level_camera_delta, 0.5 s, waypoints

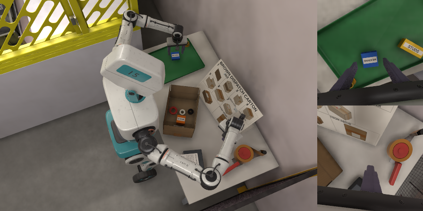R 360 1497 416, 0 100 0, 64 0 -77, 0. L 101 1600 1070, -1 100 7, -99 0 -12, 83. Base. Camera 1664, -1 92 38, 100 1 0

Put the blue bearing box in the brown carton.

R500500500 L500540500500500500497
